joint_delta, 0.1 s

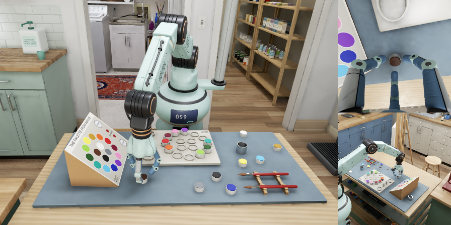R joints 19 49 68 2 56 -69, 585 -204 47, 0 -1 -100, 65 76 0, 44, tips 0 -30 147, 26 15 147, -26 15 146. Torso joints 285. Base. Camera 1213 -171 591, -89 7 -45, 6 100 3

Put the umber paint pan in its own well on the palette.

R500510501500488500492t500507500i494497500m505497501 B500500500
